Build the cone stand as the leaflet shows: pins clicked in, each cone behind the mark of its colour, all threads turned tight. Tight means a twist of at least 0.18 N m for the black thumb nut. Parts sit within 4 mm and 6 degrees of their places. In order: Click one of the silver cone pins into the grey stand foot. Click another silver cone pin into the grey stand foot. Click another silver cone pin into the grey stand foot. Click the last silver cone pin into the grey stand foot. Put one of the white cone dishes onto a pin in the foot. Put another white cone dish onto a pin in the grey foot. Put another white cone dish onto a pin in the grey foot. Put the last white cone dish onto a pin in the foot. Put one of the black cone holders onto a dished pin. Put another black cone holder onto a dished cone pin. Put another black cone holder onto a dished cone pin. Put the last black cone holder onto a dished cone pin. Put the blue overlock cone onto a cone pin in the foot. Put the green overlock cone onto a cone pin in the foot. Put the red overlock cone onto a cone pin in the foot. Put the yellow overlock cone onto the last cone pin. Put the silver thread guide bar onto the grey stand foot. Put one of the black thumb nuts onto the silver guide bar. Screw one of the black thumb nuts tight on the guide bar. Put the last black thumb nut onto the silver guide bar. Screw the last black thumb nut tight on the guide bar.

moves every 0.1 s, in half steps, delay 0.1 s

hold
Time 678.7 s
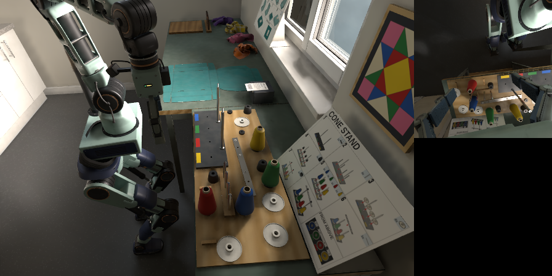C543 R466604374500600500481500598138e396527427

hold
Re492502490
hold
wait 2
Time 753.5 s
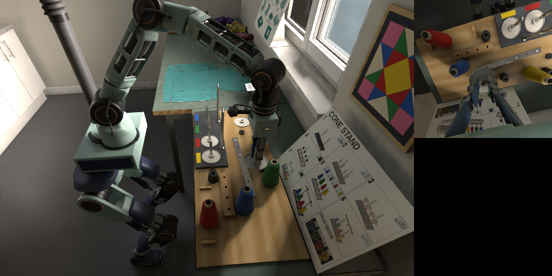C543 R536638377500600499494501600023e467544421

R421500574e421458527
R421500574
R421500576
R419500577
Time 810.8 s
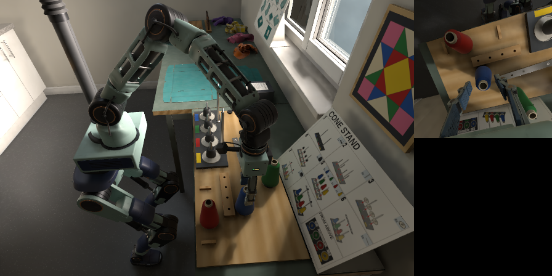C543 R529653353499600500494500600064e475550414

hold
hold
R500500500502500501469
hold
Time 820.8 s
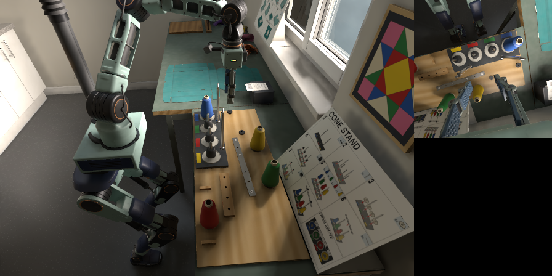C543 R522621438498600501494499600064e440548471

R553528415e572514469
R552530414e573518467
R553530413e572522462
R552528414e570526458
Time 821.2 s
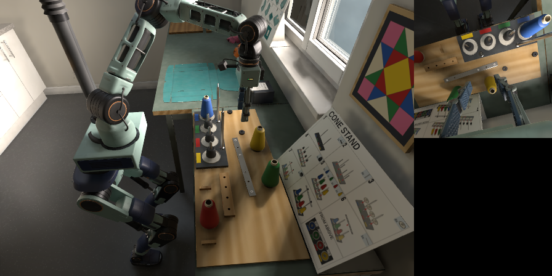C543 R534627419498600501494499600064e457551463

R552528414
R552528414
R551528416
R549528418e560538447
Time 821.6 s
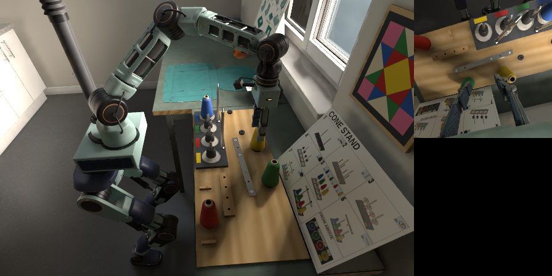C543 R545633399498600501494499600064e473557452

R545524429
R538520441
R528516454
R520512467
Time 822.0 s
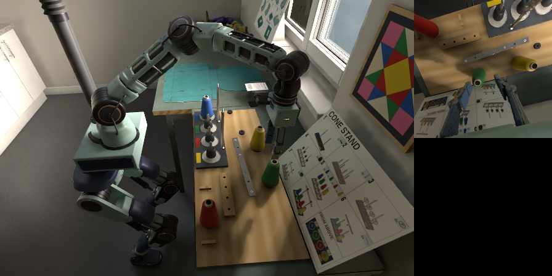C543 R554638384498600501494499600064e485565439

R514506480
R507504488
R503502495498500499500
hold
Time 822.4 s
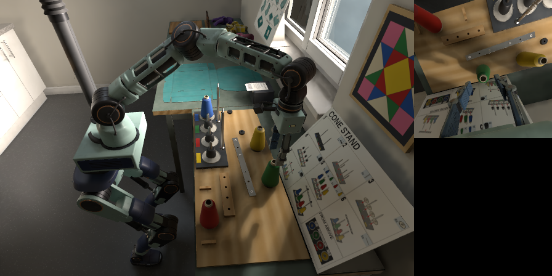C543 R556640380498600501494499600064e488568434

hold
hold
hold
R500518500
R500538500
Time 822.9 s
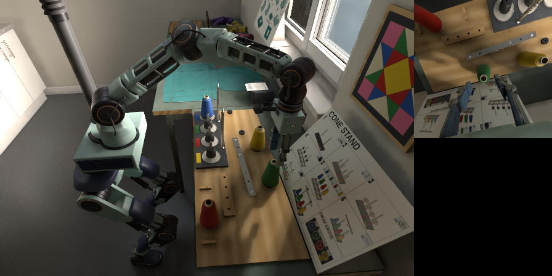C543 R556640380498600500494500600064e488568434

R501550503e509520512
R501550503e506520513
R500542500498500499500e505516510
R500530500
